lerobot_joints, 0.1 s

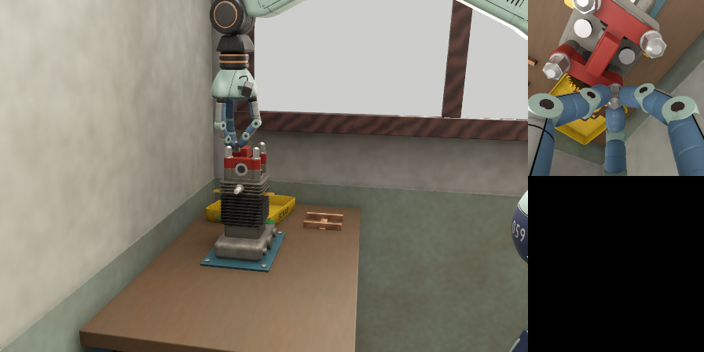R joints 18 49 60 1 66 -10, 607 -203 232, -1 -1 -100, 99 -15 -1, 8, tips 0 -13 146, 9 6 146, -10 5 146. Torso joints 299. Base. Camera 520 792 411, 2 -97 -25, -100 -3 1
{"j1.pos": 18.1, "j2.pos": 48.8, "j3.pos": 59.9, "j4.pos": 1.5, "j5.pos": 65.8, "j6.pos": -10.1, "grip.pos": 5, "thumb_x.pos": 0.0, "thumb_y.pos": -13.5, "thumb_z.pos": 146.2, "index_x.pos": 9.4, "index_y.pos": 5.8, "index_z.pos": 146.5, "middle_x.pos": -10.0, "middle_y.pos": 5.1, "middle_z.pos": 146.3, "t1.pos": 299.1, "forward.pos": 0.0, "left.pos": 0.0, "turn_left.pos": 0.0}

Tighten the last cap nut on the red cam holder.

{"j1.pos": 17.9, "j2.pos": 48.5, "j3.pos": 60.3, "j4.pos": 1.5, "j5.pos": 65.6, "j6.pos": 18.2, "grip.pos": 0, "thumb_x.pos": 0.0, "thumb_y.pos": -1.2, "thumb_z.pos": 140.1, "index_x.pos": -6.7, "index_y.pos": -4.0, "index_z.pos": 136.3, "middle_x.pos": 6.1, "middle_y.pos": -3.7, "middle_z.pos": 136.3, "t1.pos": 299.1, "forward.pos": 0.0, "left.pos": 0.1, "turn_left.pos": 0.0}
